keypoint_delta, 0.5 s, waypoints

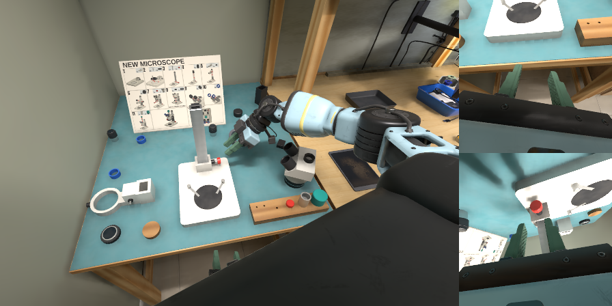R -5 543 533, -68 73 -8, 11 -1 -99, 31. L -9 608 187, -16 54 82, 97 25 2, 46. Base. Head -26 47. Camera 647, 0 73 68, 100 0 0

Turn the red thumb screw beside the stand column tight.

R519515465483453568454464569 L500500500 B500500500
